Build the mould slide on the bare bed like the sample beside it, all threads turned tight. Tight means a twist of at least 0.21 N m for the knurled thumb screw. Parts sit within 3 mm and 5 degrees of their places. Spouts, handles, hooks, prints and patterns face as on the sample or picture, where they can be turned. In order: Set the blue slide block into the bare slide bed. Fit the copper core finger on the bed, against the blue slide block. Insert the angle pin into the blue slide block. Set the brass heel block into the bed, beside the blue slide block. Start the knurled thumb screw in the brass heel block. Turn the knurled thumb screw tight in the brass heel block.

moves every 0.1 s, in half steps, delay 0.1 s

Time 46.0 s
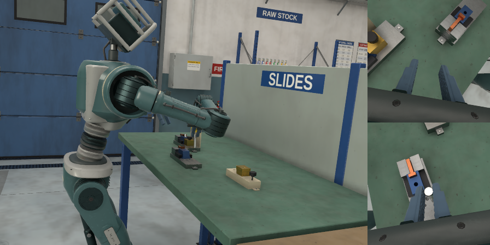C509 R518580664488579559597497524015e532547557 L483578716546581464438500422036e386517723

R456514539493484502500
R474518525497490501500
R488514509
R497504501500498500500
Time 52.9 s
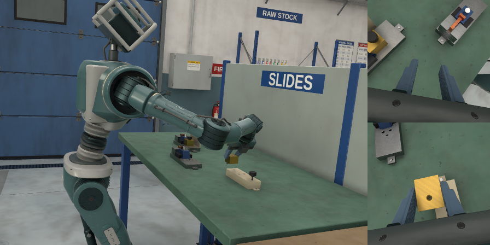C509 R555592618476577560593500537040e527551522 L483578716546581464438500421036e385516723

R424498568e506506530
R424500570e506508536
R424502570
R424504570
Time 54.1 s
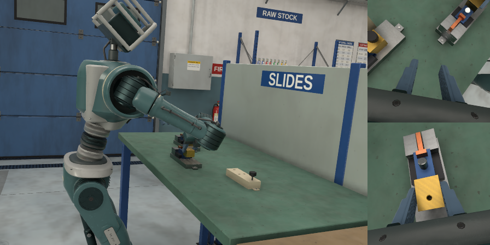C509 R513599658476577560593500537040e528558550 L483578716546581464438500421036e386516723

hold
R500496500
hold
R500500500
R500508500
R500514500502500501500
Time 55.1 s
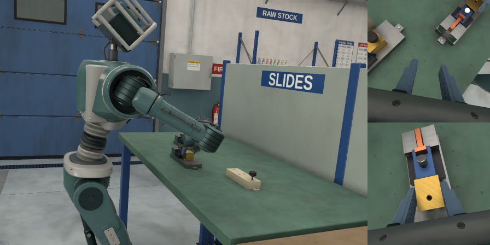C509 R513602658476576561593500537040e527560550 L483578716546581464438500421036e386516723

R499522502
R499524502
hold
R499522504
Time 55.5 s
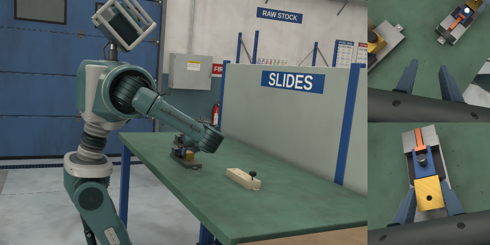C509 R513603658476575561593500537040e527561550 L483578716546581464438500421036e386516723

hold
hold
R500502500500500500500
R500496500502500501500
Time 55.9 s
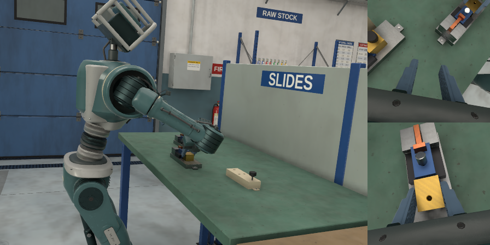C509 R513604658476576561593500537040e527561550 L483578716546581464438500421036e386516723

R500494500
hold
hold
R500496500502500501514
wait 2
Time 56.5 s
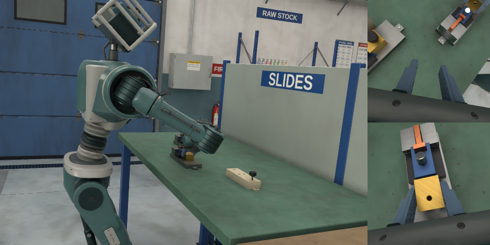C509 R513604658476575561593500537041e527561550 L483578716546581464439500421036e386516723

hold
hold
hold
hold
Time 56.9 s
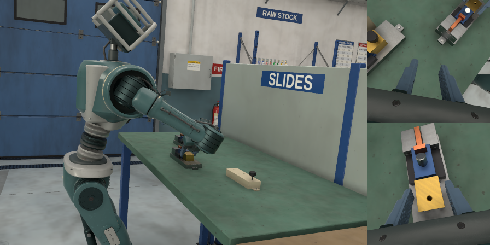C509 R513603658476575561593500537054e527561550 L483578716546581464439500421036e386516723

R503482492
R507464486
R519456471497496497500
R533460456493492491494
R551466442488488485500
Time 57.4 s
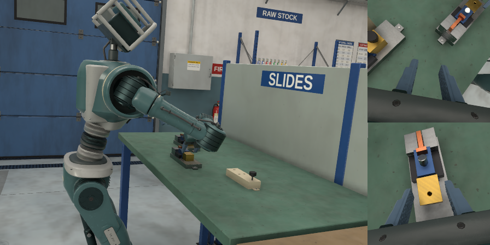C509 R515597655476576560593500538054e528558547 L483578716546581464438500421036e386516723

R564478427485484482500
R571486419484480479500
R574490418482480479500
R573494420480480480500
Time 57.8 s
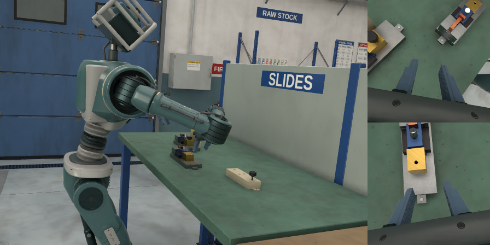C509 R528592640480584550587492549048e531549538 L483578716546581464438500421036e386516723

R576496419479478482500
R576496419481478482500
R576498419481478482500
R576500419478476484500
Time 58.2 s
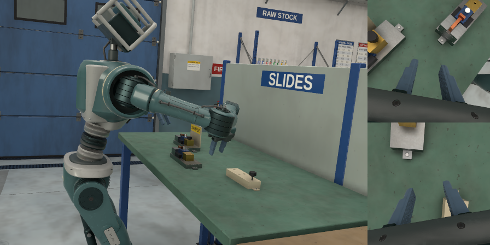C509 R544590622486593534577488563048e532542531 L483578716546581464438500421036e386516723

R576502419478476484500
R576504419478476484500
R576506419478476486500
R575510423477476487500
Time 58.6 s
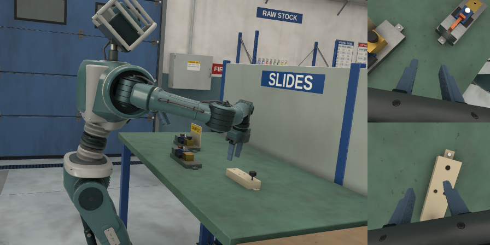C509 R561591604493598517562491578048e532538527 L483578716546581464438500421036e386516723

R568516429479478488500
R549528447484484492500
R530536468491490497500
R513538488
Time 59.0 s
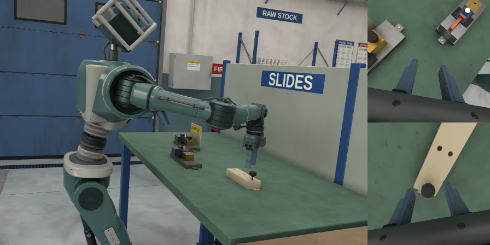C509 R575594589499600502549499587048e532536527 L483578716546581464439500421036e386516723

R503532497
R500518500
R500506500
hold
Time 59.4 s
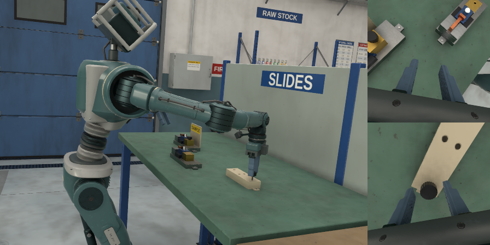C509 R576601587499600500547500588048e532538527 L483578716546581464439500421036e386516723

hold
R500500500500500500460
R500500500500500500460
R500500500500500500460
R500500500500500500467
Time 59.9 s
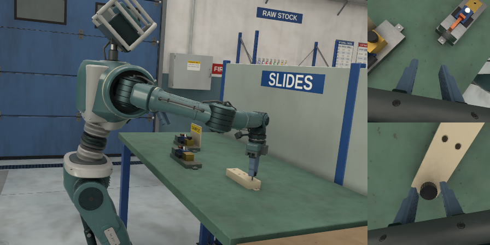C509 R577601587500600500548500588033e532539527 L483578716546581464439500421036e386516723

hold
hold
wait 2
R500480500
R499460502
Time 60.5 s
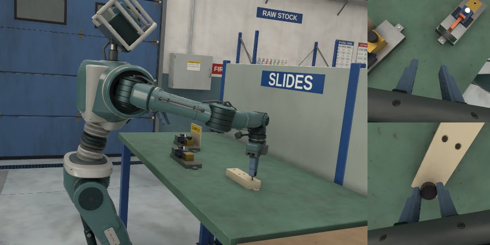C509 R576601587499600500547500588027e532539527 L483578716546581464438500421036e386516723

R496448505501498498500
R490448511500494500500
R470456530500486500500
R451466555500476500500e507482522
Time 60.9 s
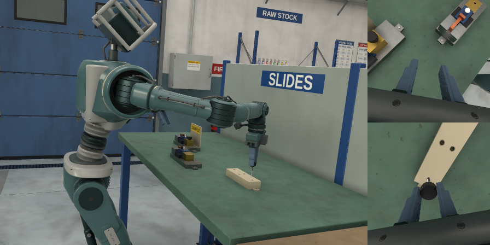C509 R575590589500600501545500589027e533535527 L483578716546581464438500421036e386516723

R437476569498470499500e509484533 Le502506501
R433482574500468500500
R431486575499466502500
R431488575499466502500
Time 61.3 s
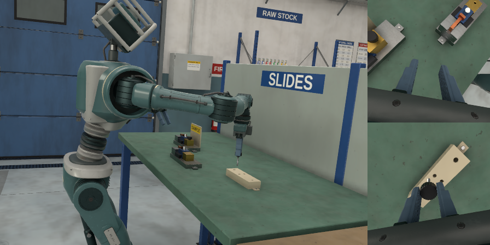C509 R561585604500600500523500597027e534532533 L483578716546581464438500421036e385517723

R428492576500466500500
R428494576500466500500
R431494575500466500500
R431496575502466501500
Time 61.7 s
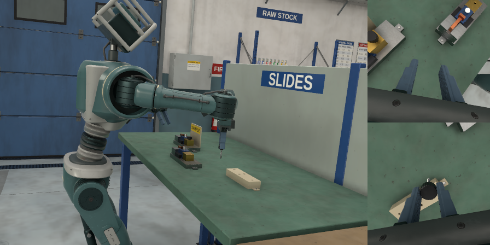C509 R546583621500600499497501600027e535531545 L483578716546581464438500421036e385517723

R430496577502466501500
R430498577499466502500
R430500577499466502500
R431502575500468500500
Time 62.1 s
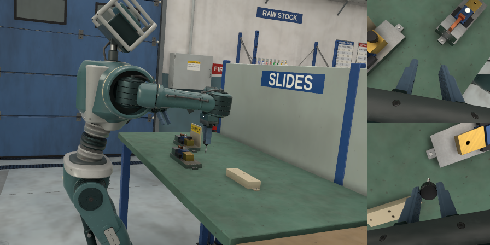C509 R530583638499600499472501596027e534531561 L483578716546581464438500421036e385517723

R434506572502468501500
R440510566502470501500
R456518546500480500500
R473520527500488500500
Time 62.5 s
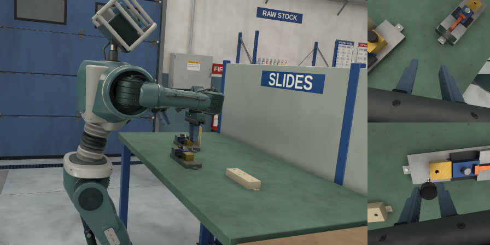C509 R516585653499600499451500587027e528532577 L483578716546581464438500421036e385517723

R489514513
hold
hold
hold
R501506498501500498500
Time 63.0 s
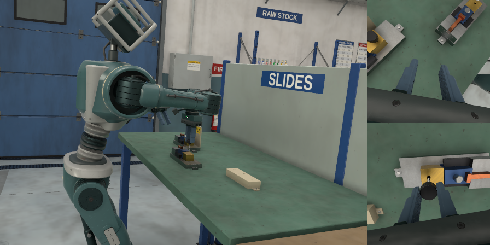C509 R514587655499600499448500585027e526533581 L483578716546581464438500421036e385517723

R500514500
R500518500
R500518500
R500522500
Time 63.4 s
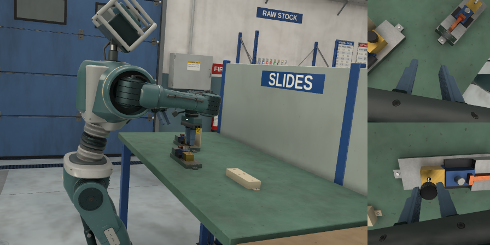C509 R514590655500600500448500585027e526534581 L483578716546581464438500421036e385517723

R500526500
R500528500
R500524500
R500520500
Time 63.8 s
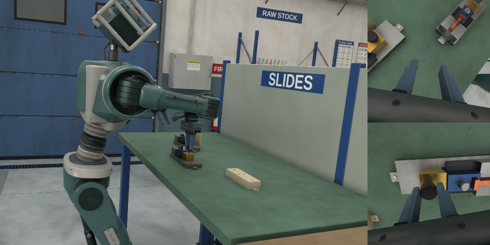C509 R514596655500600500448500585027e526537581 L483578716546581464438500421036e385517723

R500516500
hold
hold
hold
R500502500500546500500
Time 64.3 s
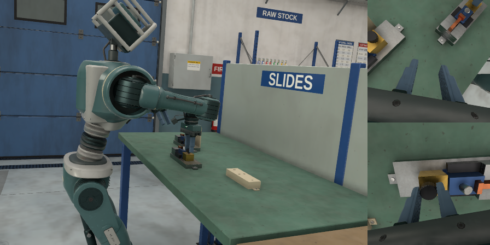C509 R514598655500600500448500585027e526538581 L483578716546581464438500421036e385517723

R500502500500592500500
R500502500500608500500
R500502500501608498500
R499502502501610498500
